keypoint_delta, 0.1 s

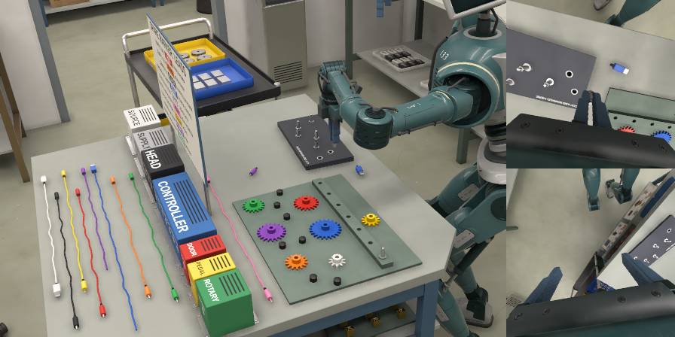R 381 634 1999, 0 100 0, -39 0 -92, 110. L 168 886 1594, 0 100 0, 31 0 -95, 9. Base. Camera 986, -4 52 85, 100 8 0

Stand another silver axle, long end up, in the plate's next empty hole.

R500500500 L496511539496499510502499493
